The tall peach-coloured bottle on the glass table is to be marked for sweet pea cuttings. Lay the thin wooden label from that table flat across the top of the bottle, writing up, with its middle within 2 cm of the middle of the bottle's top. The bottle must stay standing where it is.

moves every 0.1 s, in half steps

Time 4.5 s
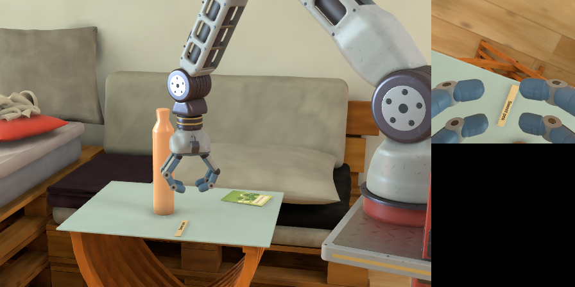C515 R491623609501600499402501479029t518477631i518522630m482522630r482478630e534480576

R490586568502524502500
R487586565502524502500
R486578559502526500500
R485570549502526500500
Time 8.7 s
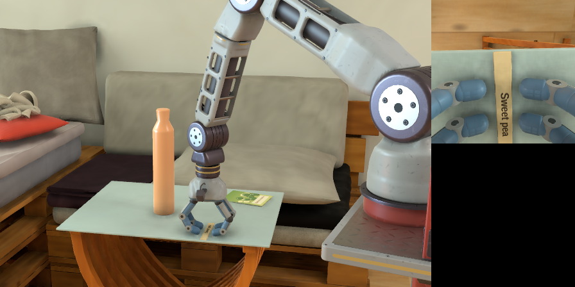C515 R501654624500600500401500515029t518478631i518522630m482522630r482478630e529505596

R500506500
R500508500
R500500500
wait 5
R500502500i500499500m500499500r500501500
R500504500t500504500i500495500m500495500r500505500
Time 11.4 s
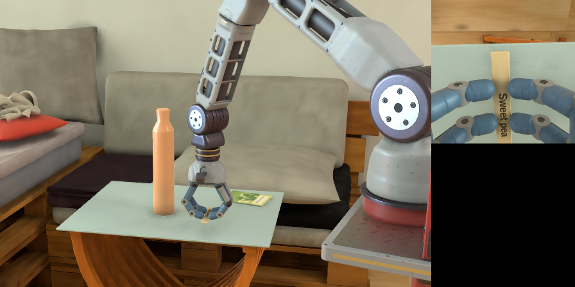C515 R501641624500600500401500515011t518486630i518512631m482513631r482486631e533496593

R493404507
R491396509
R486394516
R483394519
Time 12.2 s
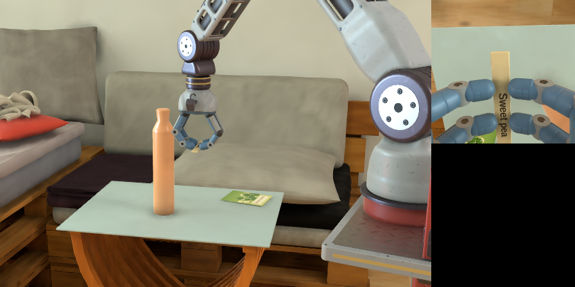C515 R494599632500600500401500515011t518486630i518512631m482513631r482486631e545475581

R460410544
R455416551
R448428558
R443440563
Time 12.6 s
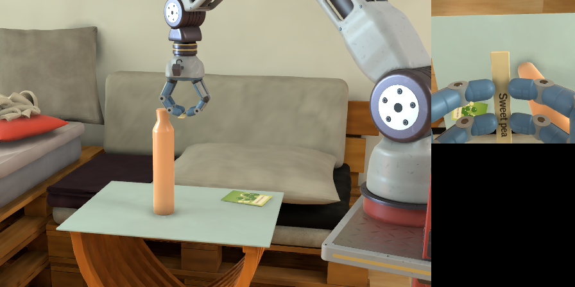C515 R485580642500600500401500516011t518486630i518512631m482513631r482486631e544477582

R443460565
R446480561
R455502551
R465514540
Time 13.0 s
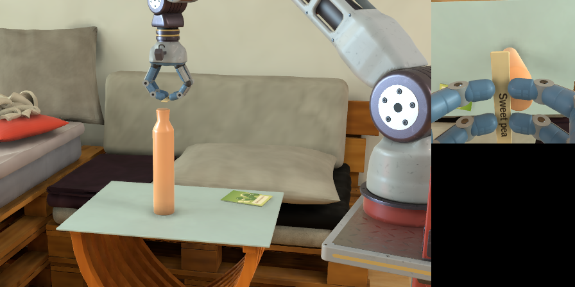C515 R474575655500600500401500516011t518486630i518512631m482513631r482486631e537488590

R479518523
R488518512
hold
hold
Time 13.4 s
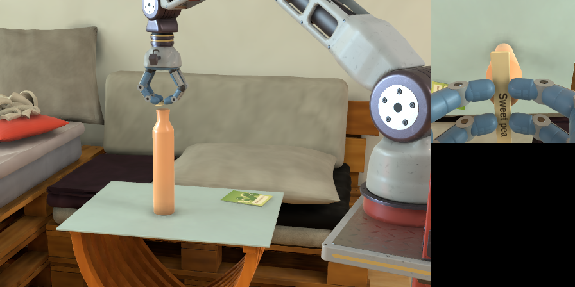C515 R471579658500600500401500516011t518486630i518512631m482513631r482486631e535494593

hold
hold
R500502500
R500506500
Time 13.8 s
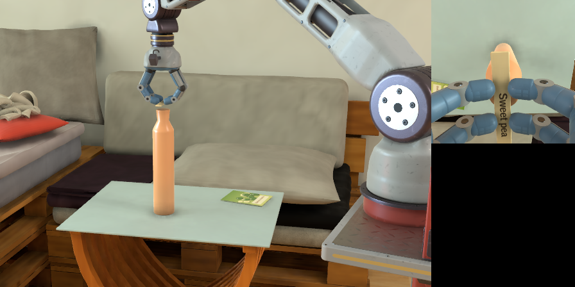C515 R471579658500600500401500516011t518486630i518512631m482513631r482486631e535494592

R498510498
R497510496
R497510496
R500510498
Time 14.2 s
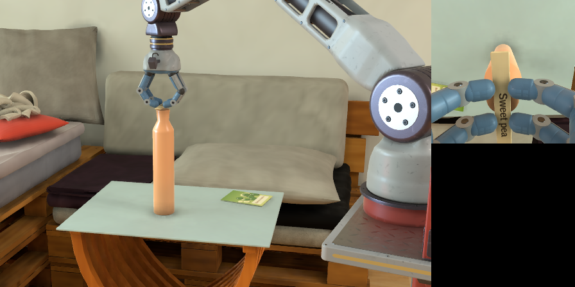C515 R470581658500600500401500516011t518486630i518512631m482513631r482486631e534494592

R500510500
R500510500
R500508500
R500506500
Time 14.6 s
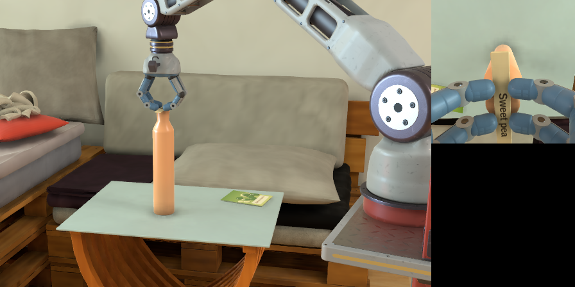C515 R470582657500600500401500516011t518486630i518512631m482513631r482486631e534495593

R500506500t500501500i500495497m500495497r500507496
R500508500
R500500500
hold
hold
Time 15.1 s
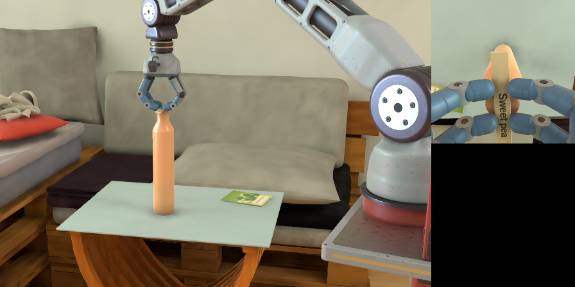C515 R470583658500600500401500516011t518486631i518512630m482513630r482486631e534495593

hold
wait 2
Ri500498499m500497499r500503498
Rt500500499i500499500m500499500r500501500
Rt500499500i500501500m500501500r500499500
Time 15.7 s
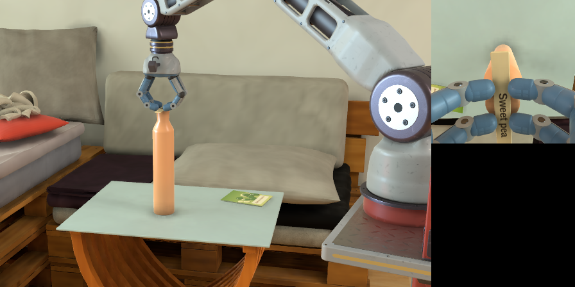C515 R470583658500600500401500516011t518486630i518512631m482513631r482486631e534495593

hold
Rt500498500i500502500m500502500r500498500
Rt500498500i500503500m500503500r500498500
Rt500495500i500507500m500506500r500495500
Rt500492501i500510500m500509500r500492500
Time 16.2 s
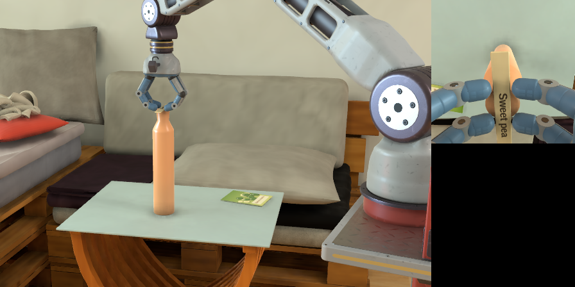C515 R470583658500600500401500516020t518481630i518517631m482517630r482482631e534495593

Rt500490501i500511500m500511500r500489500
Rt500490500i500511500m500511500r500489500
hold
hold
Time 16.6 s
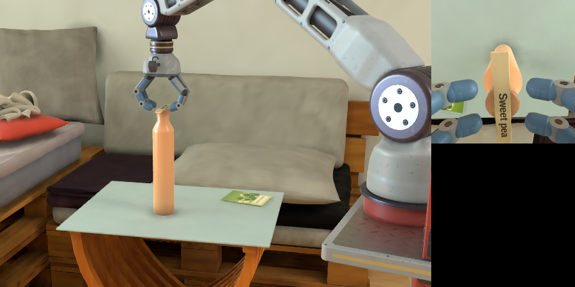C515 R470583658500600500401500516043t518470631i518529631m482529631r482471631e534495593

hold
hold
R500498500
R500496500
R500488500
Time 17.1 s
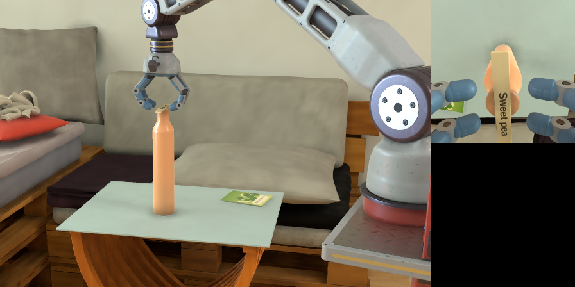C515 R470582658500600500401500516044t518470631i518530631m482530631r482470631e534495593

R500480500
R502464498
R505448495
R512432488
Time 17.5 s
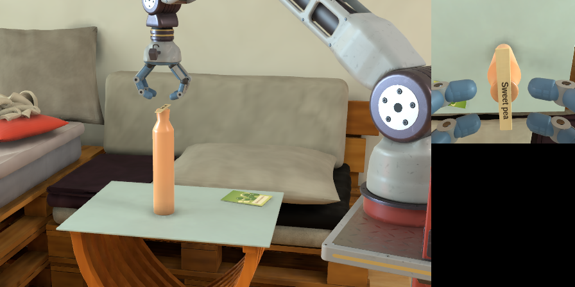C515 R471573657500600500401500516044t518470631i518530631m482530631r482470631e535492591

R521424479
R528424472
R531436467
R531456467
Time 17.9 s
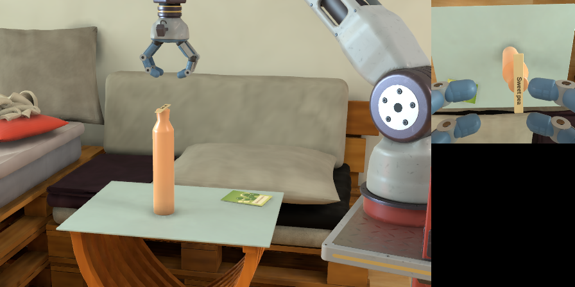C515 R477559651500600500401500516044t518470631i518530631m482530631r482470631e541481585

R526472474
R518486483
R507494493
hold
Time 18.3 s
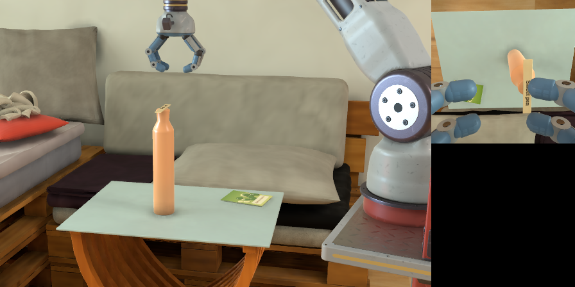C515 R480556648500600500401500516044t518470631i518530631m482530631r482470631e545476582

hold
hold
hold
hold
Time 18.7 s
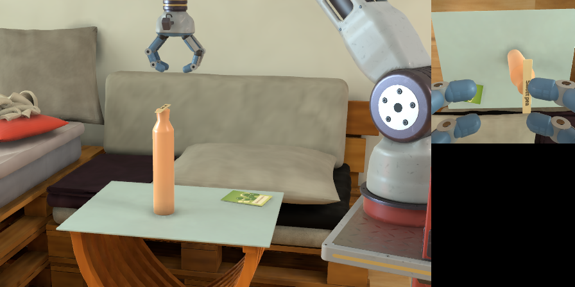C515 R480556648500600500401500516044t518470631i518530631m482530631r482470631e545476582

hold
hold
hold
hold
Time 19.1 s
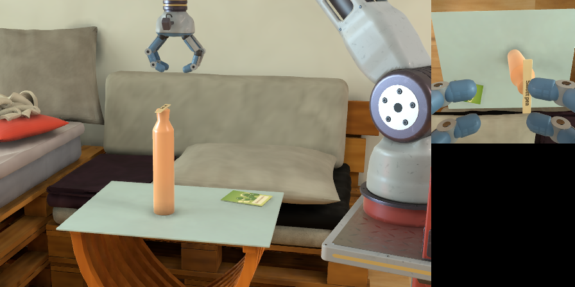C515 R480556648500600500401500516044t518470631i518530631m482530631r482470631e545476582

done
